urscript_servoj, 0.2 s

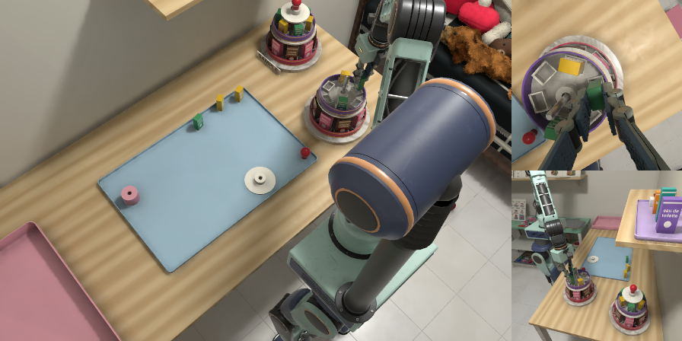R joints 52 38 1 98 6 38 -36, 384 -418 192, 12 -4 -99, -35 -94 0, 18. Torso joints 442. Base. Camera -136 499 1374, 36 -34 -87, -66 -75 2
servoj([0.9104, 0.6656, 0.0095, 1.7120, 0.1024, 0.6557, -0.6221])
rq_move(222)
set_torso([0.442])
set_base([0.000, 0.000, 0.0000])

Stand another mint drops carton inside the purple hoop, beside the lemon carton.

servoj([0.9111, 0.6694, 0.0102, 1.7141, 0.1032, 0.6507, -0.6231])
rq_move(224)
